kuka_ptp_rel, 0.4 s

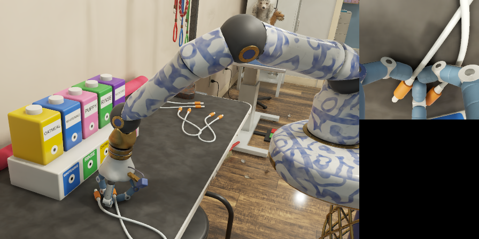R joints -24 70 -30 78 46 36 -43, 639 43 0, 14 -2 -99, 94 32 13, 9, tips 0 -18 130, 5 3 133, -12 7 133. Torso joints 585. Base. Camera 526 802 582, -6 -91 -40, -100 4 7

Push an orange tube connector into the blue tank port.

PTP_REL {A1 -0.82, A2 -3.73, A3 -1.08, A4 2.14, A5 -1.51, A6 1.70, A7 0.55}
GRIP(0.0)
SET_thumb({thumb_x 0.0, thumb_y 10.4, thumb_z -5.0})
SET_index({index_x -10.7, index_y -6.0, index_z -10.1})
SET_middle({middle_x 13.2, middle_y -7.0, middle_z -10.0})
